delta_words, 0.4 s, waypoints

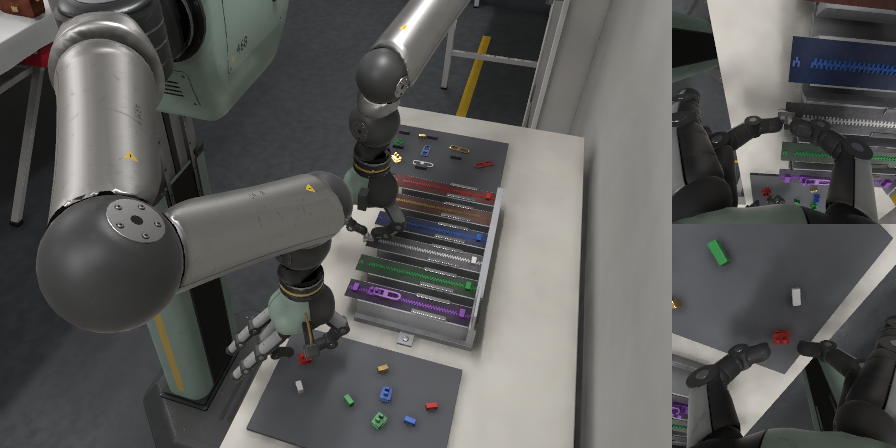R -52 735 520, -3 100 -1, -96 -3 -26, 26, tips 0 -23 129, 23 102 129, 0 21 131, -23 102 129. L 55 706 749, -1 100 1, 95 1 -32, 6, tips 0 15 129, 23 -92 138, 0 -9 131, -23 -91 138. Base. Camera 761, 0 67 74, 100 0 0

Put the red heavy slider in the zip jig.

R down 7 cw 1 close 8t500506500i500499501m500495500r500500500 L right 13 down 2 near 4 close 6t500497499i500500500m500504498r500500500 B500500500
